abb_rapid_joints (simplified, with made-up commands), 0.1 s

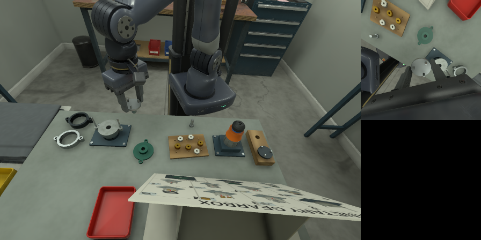R joints 62 19 90 1 72 -93, 249 -351 172, 1 1 -100, 52 -85 0, 50. Torso joints 482. Base. Camera 639 -370 522, -60 29 -75, 36 93 7
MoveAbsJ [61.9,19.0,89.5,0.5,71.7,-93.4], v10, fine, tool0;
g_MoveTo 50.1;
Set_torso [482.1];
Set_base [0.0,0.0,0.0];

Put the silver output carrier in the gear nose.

MoveAbsJ [67.7,26.2,80.7,-0.1,73.4,-100.5], v400, fine, tool0;
g_MoveTo 39.9;
Set_base [0.0,0.1,0.0];
